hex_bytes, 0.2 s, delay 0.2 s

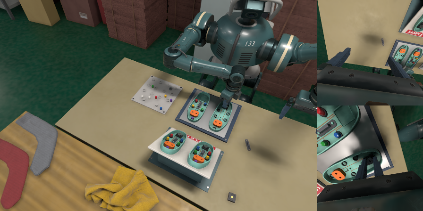R 339 856 709, 0 100 1, 70 -1 72, 18. L 488 627 433, 0 100 1, -86 -1 52, 110. Base. Camera 897, -1 77 63, 100 1 0

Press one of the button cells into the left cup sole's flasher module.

7FE7FF86C800800800E9E800800800800800800000800800800
